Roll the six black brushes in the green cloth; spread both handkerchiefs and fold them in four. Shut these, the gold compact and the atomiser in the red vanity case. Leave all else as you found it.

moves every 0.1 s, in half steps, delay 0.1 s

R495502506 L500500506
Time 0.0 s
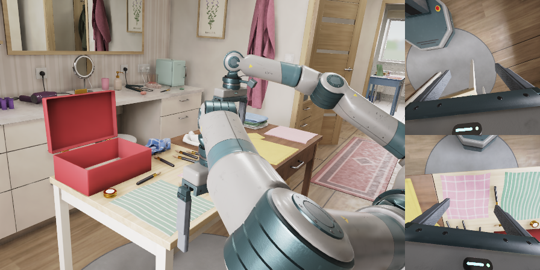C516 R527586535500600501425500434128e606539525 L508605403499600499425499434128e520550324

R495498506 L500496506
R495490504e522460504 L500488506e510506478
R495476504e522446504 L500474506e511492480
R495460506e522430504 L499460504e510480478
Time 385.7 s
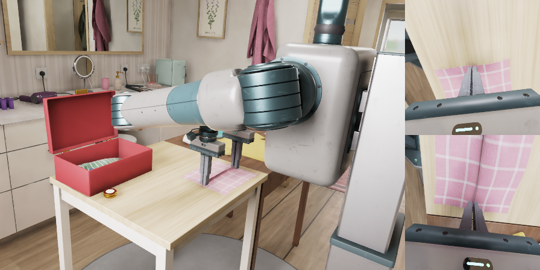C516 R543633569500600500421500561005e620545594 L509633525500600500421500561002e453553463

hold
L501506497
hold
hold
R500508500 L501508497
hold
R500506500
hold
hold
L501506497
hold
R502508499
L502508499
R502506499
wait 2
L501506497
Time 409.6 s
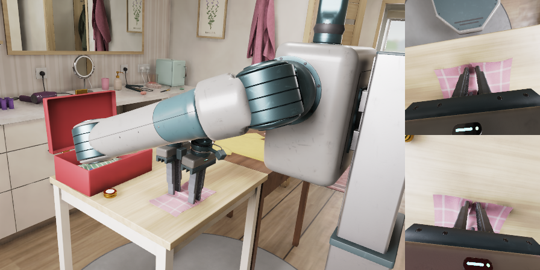C516 R482632505505600496559500581020e537559569 L500633491494600504440500420020e439565434

R503510501500500500490
R503508501500500500503
hold
R503508501500502500493 L502506499500500500494
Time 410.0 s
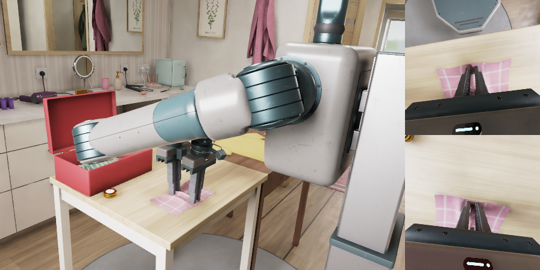C516 R482632505505600496559500581014e537559569 L500633491494600505440500420012e439565434

R504508502500502500493 L502508499500500500494
hold
R504510502500500500495
hold
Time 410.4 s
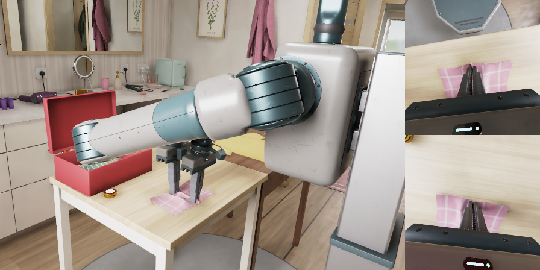C516 R482632505505600496559501580004e537559569 L500633491495600505440501420004e439565434

R503508501
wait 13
R504510502
hold
R504508502
hold
hold
hold
hold
hold
hold
hold
R503510501
hold
R503508501
hold
hold
hold
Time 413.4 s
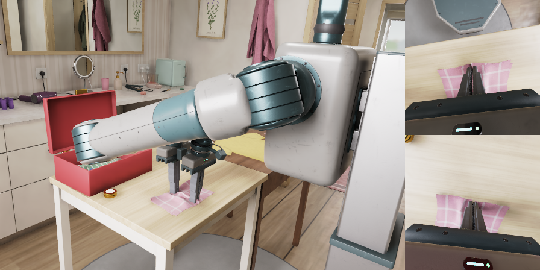C516 R482632505505600496559501581002e537559569 L500633491495600505440501420004e439565434

hold
hold
hold
R504510502
hold
R504508502
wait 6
R503510501
hold
R503508501
hold
hold
hold
hold
R504506502 L502506499498500501500
R504502502 L501502497
R504498502501500497500 L502498499
R502494503 L502496499498500501500
hold
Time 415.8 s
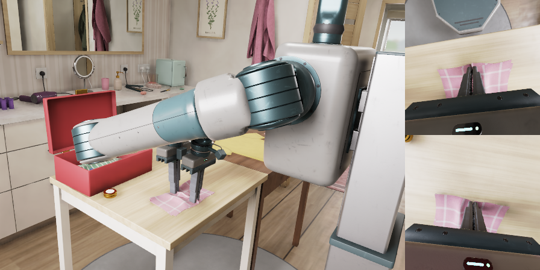C516 R483632505506600496559500581002e537559569 L500633491494600504440500420004e439565434

hold
R503500501 L503498501
hold
hold
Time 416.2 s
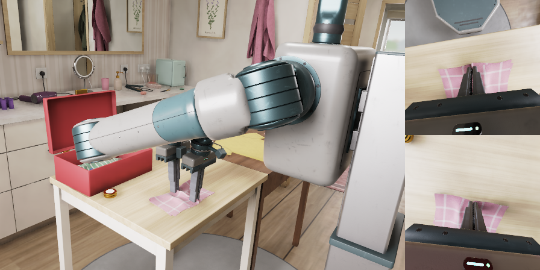C516 R482631505506600496559500581002e537559569 L500632491494600504440500420004e439565435

hold
R502488499 L503490501
R502474499 L503476501
R502464499 L503464501
R503460501 L504460500
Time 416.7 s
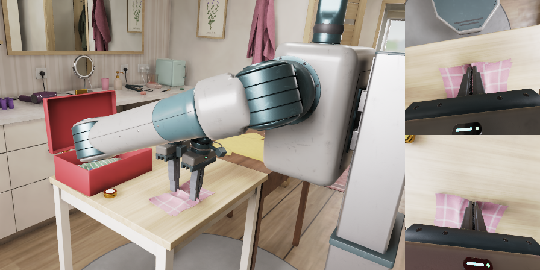C516 R482630505506600496559500581002e536558569 L500630491494600504440500420004e439564435

R502460499 L504460500
R502460499 L503460501
R503460501 L503460501
R503462501499500503500 L503464501
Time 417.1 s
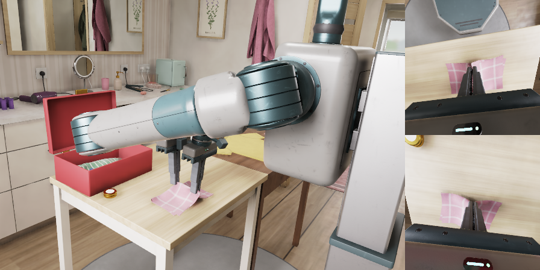C516 R482623505506600496559500581002e536554570 L500623491494600504441500420004e438560437

R503472501 L503474501
hold
hold
hold
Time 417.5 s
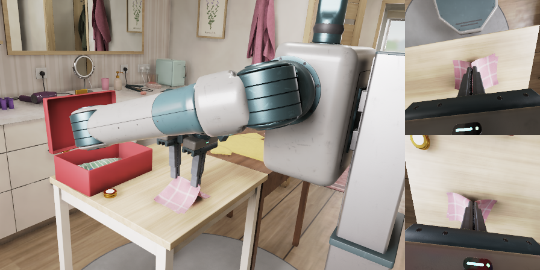C516 R482618505505600496559500581002e536551571 L500618491494600504440500420004e437557438

hold
R501492502500502500500 L502494499500502500500
R501482502500504500500 L502484499500504500500
R501470502499506498500 L499470498500506500500
R502460503501508497500 L497460499500506500500
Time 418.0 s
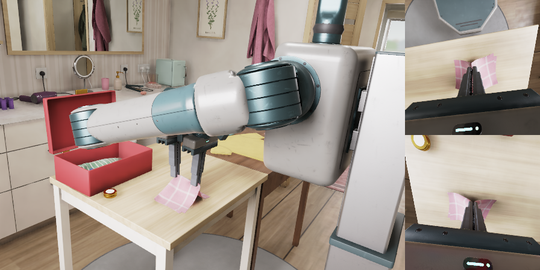C516 R482616505505600496560500580002e535550571 L500617491494600504440500420004e437556438

R500452504502508499500 L497452499500508500500
R500450504500508500500 L497450499500508500500
R500448504500508500500 L496450500500508500500
R502450506500510500500 L494450499500510500495
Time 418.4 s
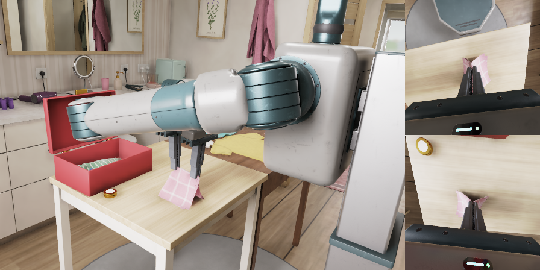C516 R482609505505600496563500577002e535546572 L499609491495600505436500423004e436551438

R497450509500514500500 L489450502499514503500
R493452514501520502500 L482452505499520503500
R485454521501530502500 L468456509500528504500
R478456528502538503500 L454460513500536504500
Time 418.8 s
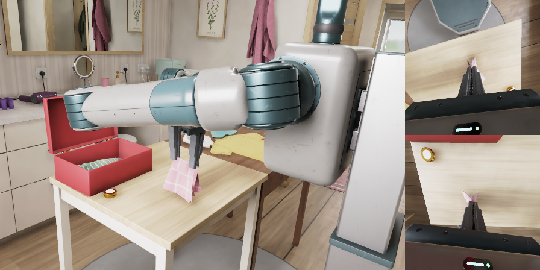C516 R481600507505600495569500572002e534541573 L497601491494600505431500428003e434545438

R474458533502544506500 L444462517502542506500
R471460536502546506500 L441464516502546506500
R472462537502546506500 L441464519503548508500
R472462537503546505500 L441464519503548508500e478454459
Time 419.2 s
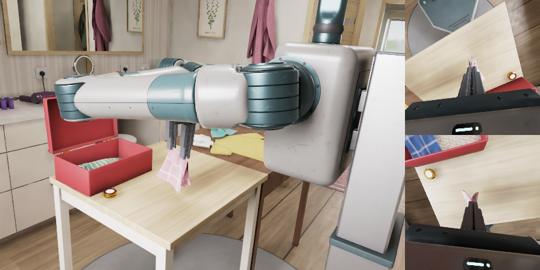C516 R477593512502600496584501554002e536537575 L488594493494600507417498445003e431538433

R472462537503546508500 L439464523503546508500
R472462537503546508500 L438464526503546508500
R472460537501548509500 L437462531501546509500
R472460537500548507500 L438462533501546509500
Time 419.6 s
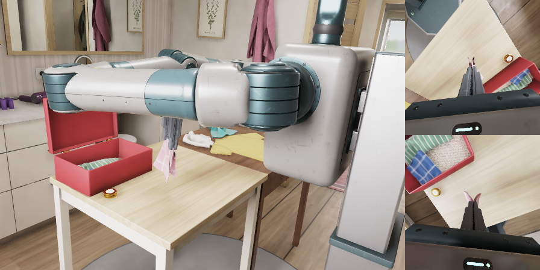C516 R472587518497600497595504530002e537533576 L478588497492599511405496469003e428532428

R472462537500546507500 L436460534501546509500
R472462537500546507500 L435462535501546509500
R467466538501544509500 L433466536499546510500
R467472538501540509500e497468499 L435472535499542510500
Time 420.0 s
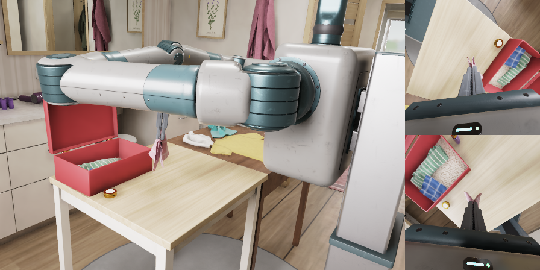C516 R467580524492600498600508504002e538530577 L467582502491599513400492496003e427527424

R475484528502528506500e496476498 L453482528500528507500
hold
hold
L500500500501502502500
